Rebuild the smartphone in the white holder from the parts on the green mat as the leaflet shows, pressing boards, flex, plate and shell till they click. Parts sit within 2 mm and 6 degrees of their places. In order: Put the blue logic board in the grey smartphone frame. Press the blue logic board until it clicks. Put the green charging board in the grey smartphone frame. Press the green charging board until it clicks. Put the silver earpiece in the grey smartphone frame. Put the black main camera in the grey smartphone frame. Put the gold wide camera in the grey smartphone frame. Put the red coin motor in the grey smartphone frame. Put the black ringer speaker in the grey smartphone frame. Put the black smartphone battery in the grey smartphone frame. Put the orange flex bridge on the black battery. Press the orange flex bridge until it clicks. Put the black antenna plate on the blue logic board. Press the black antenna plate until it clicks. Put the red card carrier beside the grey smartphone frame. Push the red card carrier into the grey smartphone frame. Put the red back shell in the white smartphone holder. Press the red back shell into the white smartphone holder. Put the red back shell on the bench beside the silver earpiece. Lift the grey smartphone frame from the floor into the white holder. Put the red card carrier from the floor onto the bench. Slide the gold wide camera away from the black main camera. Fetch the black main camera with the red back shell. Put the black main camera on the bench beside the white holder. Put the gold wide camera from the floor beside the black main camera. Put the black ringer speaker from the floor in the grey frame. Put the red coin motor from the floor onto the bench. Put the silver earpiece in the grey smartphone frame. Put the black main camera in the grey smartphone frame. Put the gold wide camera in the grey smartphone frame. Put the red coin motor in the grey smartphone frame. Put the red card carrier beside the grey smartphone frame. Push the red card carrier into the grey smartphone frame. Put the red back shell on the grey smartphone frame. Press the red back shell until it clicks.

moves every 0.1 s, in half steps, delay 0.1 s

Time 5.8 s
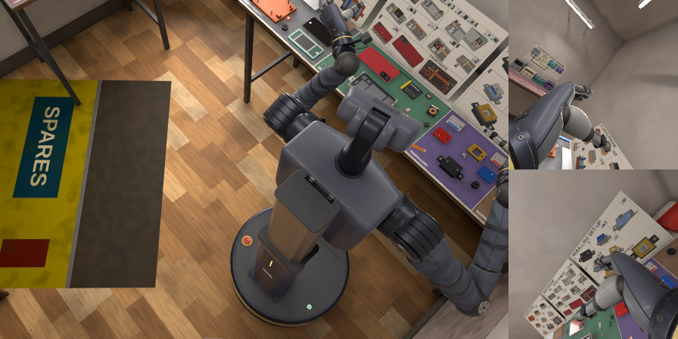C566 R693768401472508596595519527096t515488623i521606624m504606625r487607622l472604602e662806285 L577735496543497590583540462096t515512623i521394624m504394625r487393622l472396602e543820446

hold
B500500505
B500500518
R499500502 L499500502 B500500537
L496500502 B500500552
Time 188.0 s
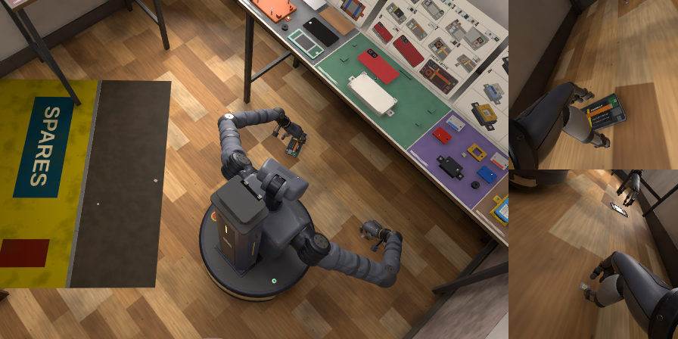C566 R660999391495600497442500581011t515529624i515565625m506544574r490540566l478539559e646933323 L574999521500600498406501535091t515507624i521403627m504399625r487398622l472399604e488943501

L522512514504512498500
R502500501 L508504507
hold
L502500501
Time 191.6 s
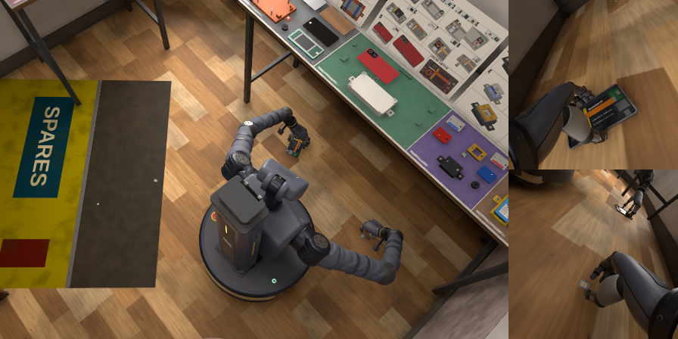C566 R661999392496600497439500579011t515529624i515565625m506544574r490540566l478539559e646934325 L581999523496600492411500545073t516495625i521407626m504407625r487408622l472410609e510950496

hold
hold
R500502500
R500512500 Lt499482499r501504500
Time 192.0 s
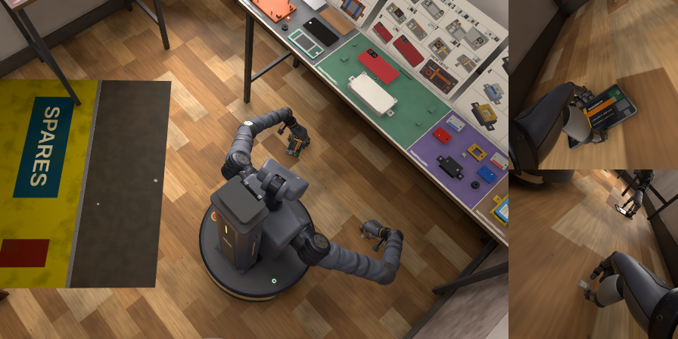C566 R661999392496600497439500579011t515529624i515565625m506544574r490540566l478539559e646934325 L581999523496600493411500545073t516495625i521407626m504407625r487408622l472410609e509950496

R502524501
R502528501
R500524500
Rt499500500
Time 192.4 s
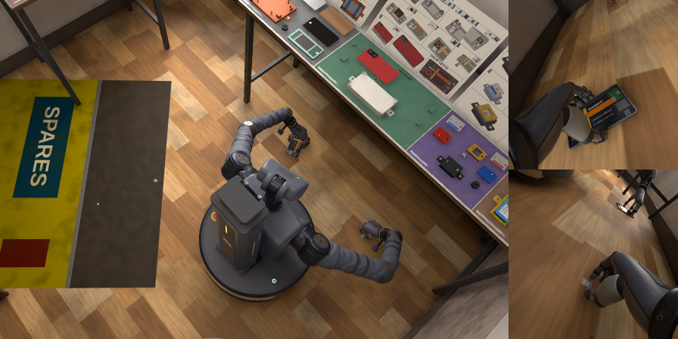C566 R661999392496600497439500579011t516528624i515564625m506544574r490540566l478539559e645937327 L580999523496600492411500545073t516495625i521407626m504407625r488408621l472410609e509950496

Rt499503500i500499500
Rt499507499i500495499m500500498r500501498l501500498
Rt500512497i501491498m500500497r500500497
R498512496t500510497m500500497r500500497l501500497
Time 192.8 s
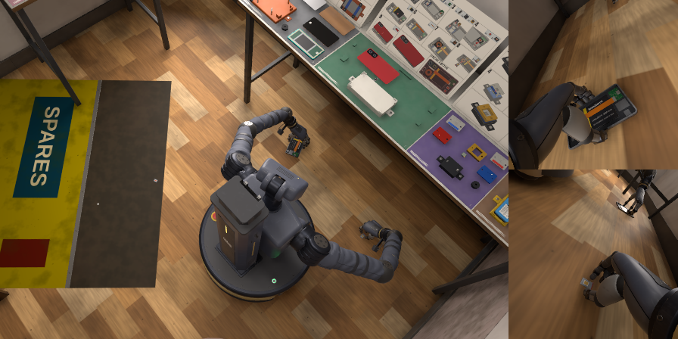C566 R661999392496600497439500579009t517529624i516563625m506544573r490540565l479539558e645937328 L580999523496600492411500545073t516495625i521407626m504407625r488408621l472410609e509950496

R496500499502500501500t499507498i500496499m500500497r500500497 Lt498482499
R493484502t498496501i499508502m500500502r500500502l500500502e505486494
R499482502m500500502r500500502l500500502
R503490500i499507502
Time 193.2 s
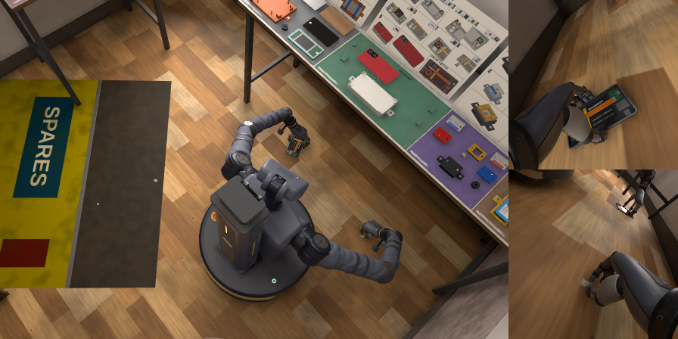C566 R661999392496600497439500579005t515532623i516561624m506544572r490540564l479539558e646936327 L580999523496600492411500545073t515495625i521407626m504407625r488408621l472410609e509950496

Rm500500502r500500502l500500501
hold
Rl500500501 L500500500
Ri500501500
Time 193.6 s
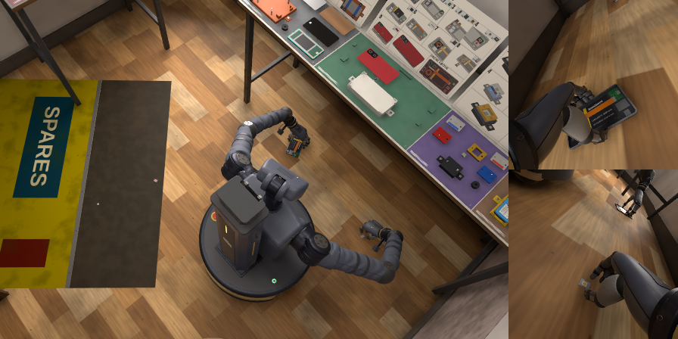C566 R661999392496600497439500579011t515528624i515565626m507543574r490540566l479539559e646935326 L580999523496600492411500545073t515495625i521407626m504407625r488408621l472410609e509950496

Rt500493502i499509502
Rt500481502i499520502
Rt500468500i499532499
Rt501472498i500530496
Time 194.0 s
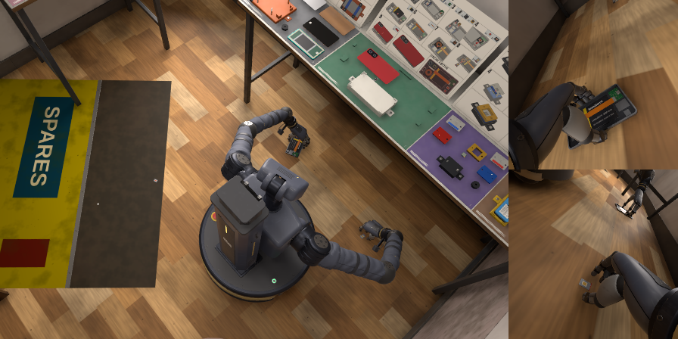C566 R661999392496600497439500579032t514515627i514580628m507544575r490540566l479539559e646935326 L580999523496600492411500545073t515495625i521407626m504407625r488408621l472410609e509950496

Rt501479497i501519496
Rt500489497
hold
hold
